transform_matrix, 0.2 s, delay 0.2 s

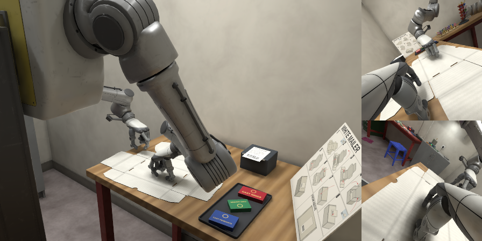R 469 -39 4, 0 1 -100, 1 100 1, 20, tips 16 25 120, 18 74 121, 6 47 77, -11 43 69. L 597 171 26, -12 -23 -97, 0 97 -23, 24, tips 15 -23 122, 17 -78 123, 7 -47 80, -11 -44 71. Base. Camera -362 -635 618, 80 49 -34, 53 -85 1
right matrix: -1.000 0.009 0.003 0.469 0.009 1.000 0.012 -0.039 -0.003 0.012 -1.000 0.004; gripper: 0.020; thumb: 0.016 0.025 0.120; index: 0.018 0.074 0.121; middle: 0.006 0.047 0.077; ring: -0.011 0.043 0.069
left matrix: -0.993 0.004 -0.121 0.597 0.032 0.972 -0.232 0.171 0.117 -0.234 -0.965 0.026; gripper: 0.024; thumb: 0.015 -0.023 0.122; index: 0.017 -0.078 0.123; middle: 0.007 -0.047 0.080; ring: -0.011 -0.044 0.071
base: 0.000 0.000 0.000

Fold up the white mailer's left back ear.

right matrix: -1.000 0.008 0.000 0.468 0.008 1.000 0.006 -0.040 0.000 0.006 -1.000 -0.005; gripper: 0.015; thumb: 0.016 0.028 0.121; index: 0.018 0.073 0.122; middle: 0.007 0.047 0.073; ring: -0.011 0.043 0.065
left matrix: -0.993 0.004 -0.121 0.598 0.032 0.972 -0.231 0.172 0.117 -0.233 -0.965 0.026; thumb: 0.016 -0.022 0.122; index: 0.016 -0.078 0.124
